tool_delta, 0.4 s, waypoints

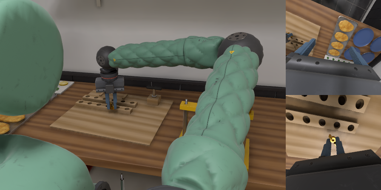R -141 529 1005, 0 100 0, 100 0 7, 16. L -493 266 937, 0 100 0, -99 0 15, 110. Camera 582, -1 43 90, 100 2 0

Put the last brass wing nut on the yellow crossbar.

R450555427500500502484 L501500500500500500500
